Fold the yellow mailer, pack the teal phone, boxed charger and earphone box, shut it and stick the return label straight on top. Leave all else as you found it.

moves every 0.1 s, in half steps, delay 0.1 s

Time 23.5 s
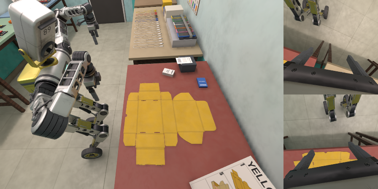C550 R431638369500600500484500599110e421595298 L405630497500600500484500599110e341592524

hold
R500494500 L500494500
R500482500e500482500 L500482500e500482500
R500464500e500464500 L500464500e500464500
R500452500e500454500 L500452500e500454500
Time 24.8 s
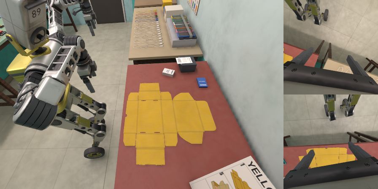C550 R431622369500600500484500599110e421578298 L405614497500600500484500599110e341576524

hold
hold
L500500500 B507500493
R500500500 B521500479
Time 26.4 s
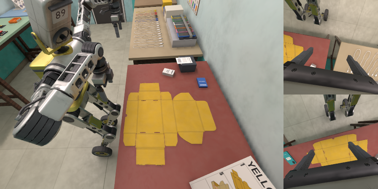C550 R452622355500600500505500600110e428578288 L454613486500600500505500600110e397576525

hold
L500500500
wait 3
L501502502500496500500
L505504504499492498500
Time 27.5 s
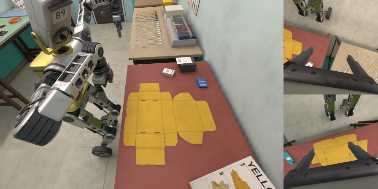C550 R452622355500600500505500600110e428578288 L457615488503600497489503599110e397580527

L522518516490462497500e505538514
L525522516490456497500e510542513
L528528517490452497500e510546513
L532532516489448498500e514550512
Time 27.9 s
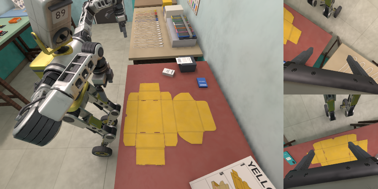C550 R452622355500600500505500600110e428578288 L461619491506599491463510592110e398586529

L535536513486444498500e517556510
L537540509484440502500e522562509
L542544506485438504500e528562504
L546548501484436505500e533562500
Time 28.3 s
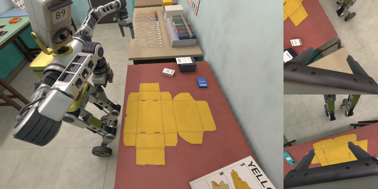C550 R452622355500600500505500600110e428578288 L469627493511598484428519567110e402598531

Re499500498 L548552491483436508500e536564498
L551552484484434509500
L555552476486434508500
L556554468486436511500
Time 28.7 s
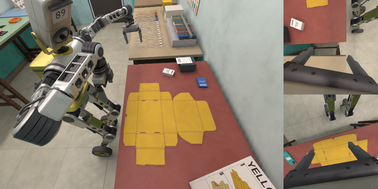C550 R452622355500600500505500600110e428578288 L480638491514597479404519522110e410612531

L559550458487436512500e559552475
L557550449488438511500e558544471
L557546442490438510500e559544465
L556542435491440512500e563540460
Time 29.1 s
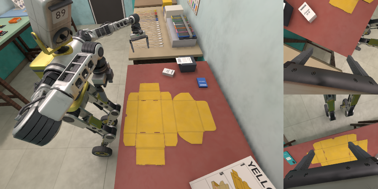C550 R452622355500600500505500600110e428578288 L492650481516596476404510475110e423624525

L556536428494442509500e565530456
L554530422495446506500e564526452
L551522419496448505500e563520450
L547518417497448502500e560514447
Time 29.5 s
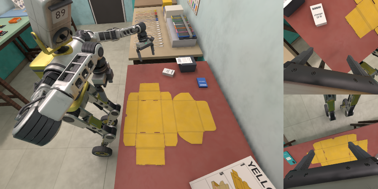C550 R452622355500600500505500600110e428578288 L505657463519596480425501434110e440632512

L542512416497452500500e556508445
L539506418498454497500e553502445
L537502419499458496500e551496444
L531498421500460493500e546494445
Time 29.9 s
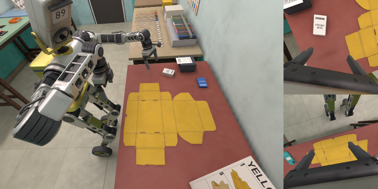C550 R452622355500600500505500600110e428578288 L513659447525596486449500414110e449633503

L526494425498462491500e540492447
L524492429497466490500e535490451
L521490434498470487500e531488454
L518488441498474487500e526488458
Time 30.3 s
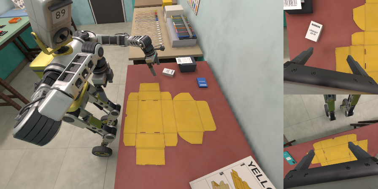C550 R452622355500600500505500600110e428578288 L519658431534594493474502404110e459631491

L515486446496478488500e523488460
L511488454497480490500e519488466
L509490463497484490500e514490472
L507492470497488492500e510492477
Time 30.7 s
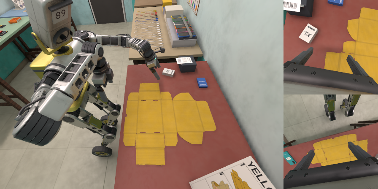C550 R452622355500600500505500600110e428578288 L521656420543590497490502401110e464628482

L505492476498490494500e508492481
L502494483499494496500e506494488
hold
L502500499499498498500
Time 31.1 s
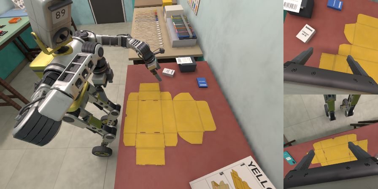C550 R452622355500600500505500600110e428578288 L522654416547588499496500400110e466627478

L500500500
L500500500500500500500
L500500500
R510506493502506499460 L503510500500500500460
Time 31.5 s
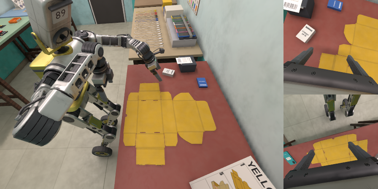C550 R452622355500600500505500600110e428578288 L522654416547588499497500400110e466627478

R539522475505520494460 L513544500500500500460
R566536458508534491460 L522574499500502500460
R577542449510542490462 L522584499500502500460
R576542448510542490500 L516578498500500500464
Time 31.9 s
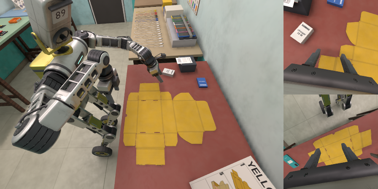C550 R462627348504600504523495597055e426583284 L525665415547588498496500400052e465630478

R576542448510542487500 L507572500500500500500
R576544445510542487500e481526484 L502560499
R576542445510542487500 L500534500
R576540445509542488500 L500508500
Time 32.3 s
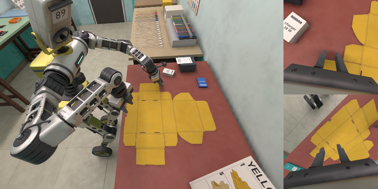C550 R478636337514599509551485585040e421590280 L527679415547589498496500400030e462636477

R575542443509542488500
R575542443510542487500
R575542443510542487500
R574542442510542487500
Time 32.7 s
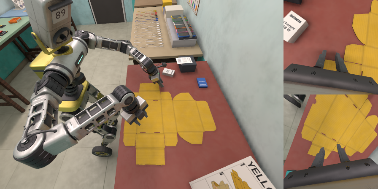C550 R494646324525596509573475564040e420595279 L527679415547588498496500400030e462637477

R572542443510542487500
R572542443510542487500e515506506
R572540443509542488500e523506510
R571538441509542488500
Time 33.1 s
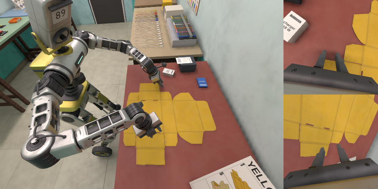C550 R511656310537593506587463533040e424598280 L527679415547588498496500400030e462637477

R569542443510542487500
R566544445510540487500
R558546451509536488500
R545552463506528491500
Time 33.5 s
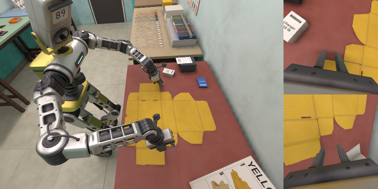C550 R523664299544590501590456507040e429602282 L527679415547588498496500400030e462637477

R526560481504516495500
R511558494
R503534500
R501510502
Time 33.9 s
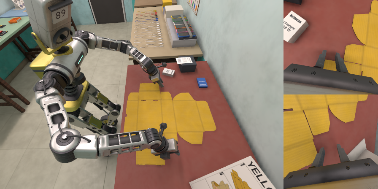C550 R527676295547589499588453497040e433607285 L527679415547588498496500400030e462637477

hold
hold
R502516499 L502516499
R500528497 L503528498
R499526498 L502526499
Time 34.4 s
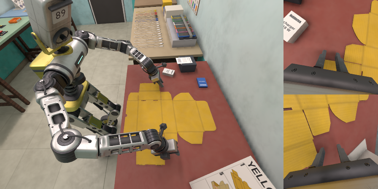C550 R528678295547588498588453497040e434608285 L527680415547588498496500400030e462637476

R500514500 L500514500
L500508500
hold
hold
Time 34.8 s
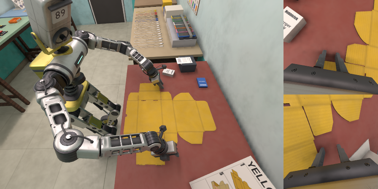C550 R528681294547588498588453497040e434609286 L527683415547588498496500400030e462638476

R492502499 L490506500
R480502500 L479506498
R467502500 L464506499
R462502499 L457506500
R460502500e470488480 L456506501
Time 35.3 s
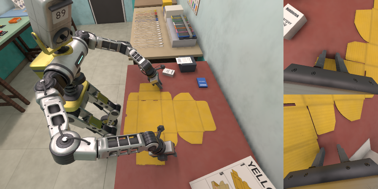C550 R523681295547588498588453497039e429609282 L523683415548588498496500400030e460640479

R461502502 L456506501
R461502502 L457506503
R460502500 L457506503
R460502500 L457506503
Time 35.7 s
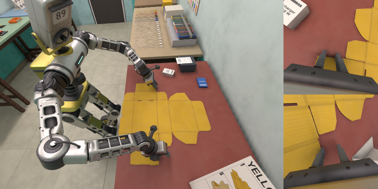C550 R515681295547588498588453497039e423607279 L515683415547588498496500400030e458641482

R464502499 L460506500
R477502500 L473506500
R491496502 L486498498
R496464508503498500500 L497468490500502503500
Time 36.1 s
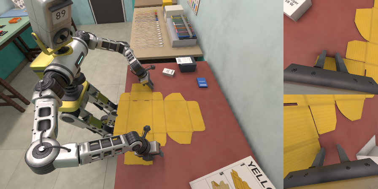C550 R509681295547588498588453497039e418607277 L509683415547588498496500400030e457642483

R489434518508496501500 L500436473495502506500
R457446543518494504500 L487446437486504511500
R426480568526490505500 L474478402479506518500
R410498580530486507500 L468496384476506521500
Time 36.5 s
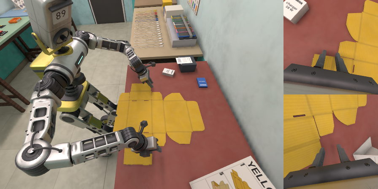C550 R504672300546589506589454496040e413605275 L507674409543590493495495400030e460639479

R405500584533486507500 L468500381476506521500
R405500584533486507500 L468500381476506521500
R405502584533486507500 L466500383474506522500
R405502584533486507500 L466500383473506520500
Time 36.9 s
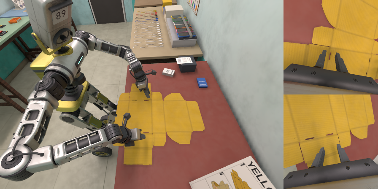C550 R485671317540587530591460495040e399607272 L500674384527593475492476403030e463642463

R405500584533486507500 L466500383474506519500
R405500584533486507500 L468500381474506519500
R406506581533486507500 L469500383473506520500
R408520567528488507500 L469500386473506520500
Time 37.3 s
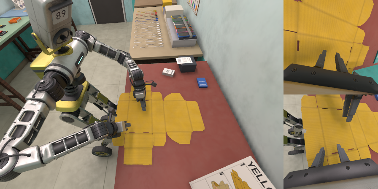C550 R465671335532578553594465495040e387608272 L493674358511590457494458410030e461643446

R417534545518492504500 L471500392476506518500
R448526524510496503500 L482500433486504511500
R480510507 L495500476
hold
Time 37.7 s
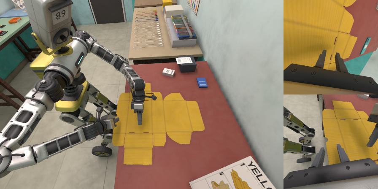C550 R448676346526571566595469496040e380608273 L487673337497583444497444418030e457642432

hold
R503510498500500493515 L498522497
R503518498498500484500 L496542491
R502522496498498481500 L497538492
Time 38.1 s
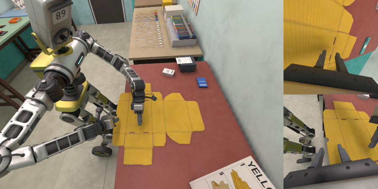C550 R448678346528570566594465496055e379608273 L487677336498582443497443418030e456644431

R501522494500498480500 L500522497
R502522493500500480500 L500516500
R505520496500500480500 L500518500
R518520497501500474500
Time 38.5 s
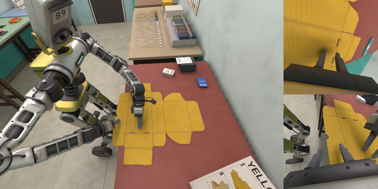C550 R449682345537566566588453497055e379608273 L486680335498582443496443418030e455644431

R532514496501500472500
R536496495498500477500e516504498 L500516500
R532474496498500484500e506494498
R526458498
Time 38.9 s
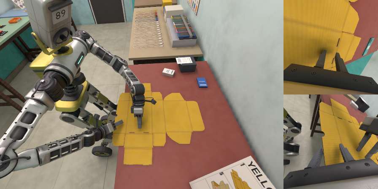C550 R454684344548558565578438498055e381609273 L486680335498582443496443418029e455644431

R526452498
R522466499 L496516501500500503500
hold
L496516501
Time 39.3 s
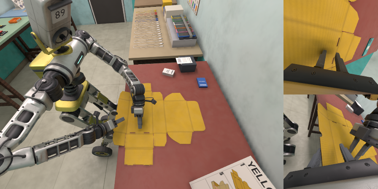C550 R457676344549557565577436498056e380607273 L487680335499581442496442419029e455644431

hold
R507498500500500497460
R507498500500500497460
R509498498500500497460
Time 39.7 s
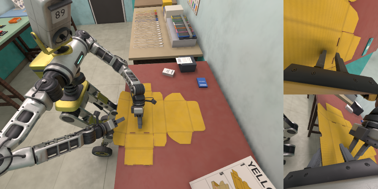C550 R457676344549557566577436498045e380607273 L487680335499581442496442419029e455644431

R507498500500500500484
hold
hold
hold
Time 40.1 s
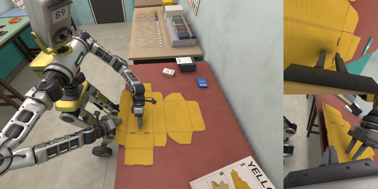C550 R458675344550556566576435497003e380607273 L487680335499581442496442419029e455644431

hold
L496490501502500503531
R500502500499500506500 L496464508
R507498500501500522500 L501446542
R512492499500500540500 L505434576e519506566
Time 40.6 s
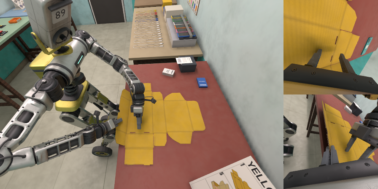C550 R458675344550556566576435497003e380607273 L486677336498582443497443418060e456643431

R514490499500500553500 L504432598
R514490499499500556500 L501434604
R519492498501500557500 L502438609494500505500
R522496499501500557500 L500448610486500508500
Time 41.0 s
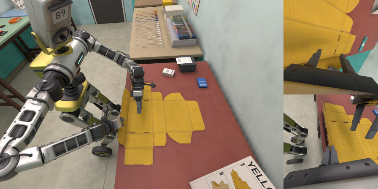C550 R461672344529569566593464497003e389608272 L487663355498582443497443418060e460644447

R523500500499500556500 L499458611477500512500
R521502502501500554500 L494464612469500516500
R516496501502500549500 L494468612466498518500e450540596
R508486501503500543500 L494470612465498517500e442536586
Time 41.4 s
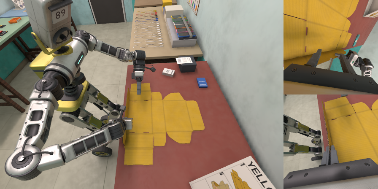C550 R466671344498574567600505497003e407610274 L487653378493571430503430428060e457649469

R488460497509500526500 L494470612466500515500e440528580
R466432495514500509500 L494468612466500515500e441522572
R449422496515502496500 L492468612465500517500
R439428496515502494500 L492472606465500517500
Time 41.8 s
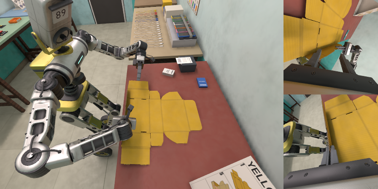C550 R464663343484568571597524498003e409609274 L486646402486551415513416448060e444656487

R435434497514500492500 L491498564468502517500
R432436496514500492500 L487528512469508516500
R430438497513500490500 L482552473472512516500
R433440498511500492500 L480560457475512514500
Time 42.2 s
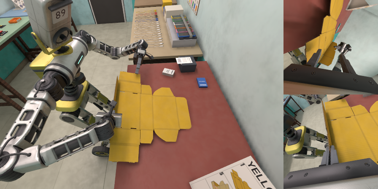C550 R449646342490561578599517499003e385606272 L484647415478524405524407471060e433663490

R457460500509500496500 L486542468484508509500
R483484500 L495516486
hold
hold
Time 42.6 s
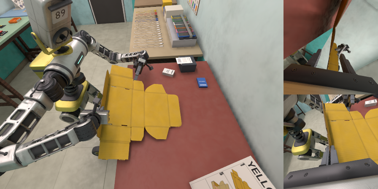C550 R441639342493558581599513499003e377606273 L481654410473513405528406479060e431666486

L506508475498506501500
L513516448497512502500
L516518435495514504500
L516518438495514504500e537496437
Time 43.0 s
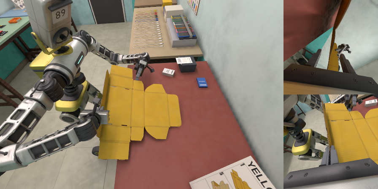C550 R441640342493558581599513500003e377606273 L482656404468512406528406479060e435666482

L514518439495514504500
L513518438497514502500
L513520438497514502500
L514518442497514502500
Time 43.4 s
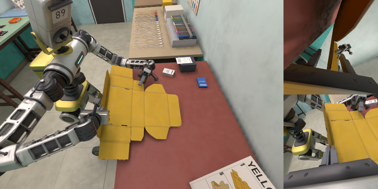C550 R441640342493558581599513500003e377606273 L486660389457507410528406479060e445663465

L508510464
L503502488500502500500
hold
hold
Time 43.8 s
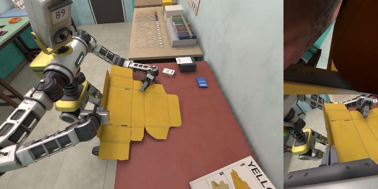C550 R441640342493558581599513500003e377606273 L487662383452506413528406479060e448660460

L500500500500500500460
L500502500500500500460
L500500500500500500460
L500500500500500500481
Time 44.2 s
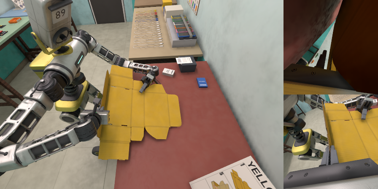C550 R441640342493558581599513500003e377606273 L487662383452506413528406479020e448660460

hold
hold
hold
hold
R503502500500498503500 L503494498500504480500
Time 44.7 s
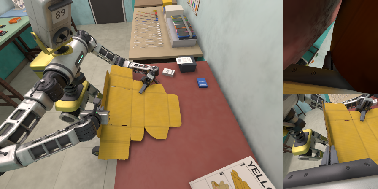C550 R441640342493558581599513500003e377606273 L487662383452505413528406479003e448660460

R506504501499498506500 L508488497498508461500
R508506501 L509486496498510451500
R509508506500500503500 L509488498500510450500
R511510512498500504500 L509488506499510448500
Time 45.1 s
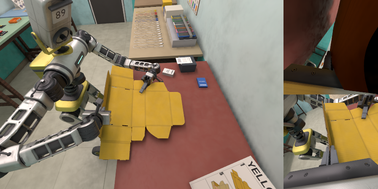C550 R442641342491558581599516500003e379606273 L489660382450517415501402480003e451657460

R513514518498500504500 L510490510497510450500
R514516522498500504500 L511494514497510450500
R516516525498500504500 L509496516497510450500
R519520526495498504500 L510498517495510451500e502496513
